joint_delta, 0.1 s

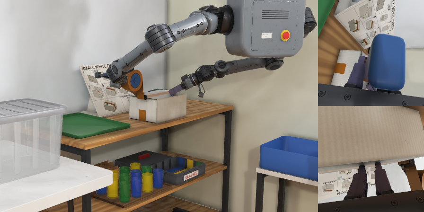R joints 52 11 -89 88 -10 -28 62, 485 222 142, 44 75 -50, -86 51 0, 20. L joints 106 124 -134 107 -4 29 -44, 380 551 229, 90 -33 -28, 18 -31 93, 26. Torso joints 562. Base. Camera -1869 1253 551, 91 -37 -19, -37 -93 1

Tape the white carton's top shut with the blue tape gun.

R498498496491488496503500 L518503473463509533497474 B500500500
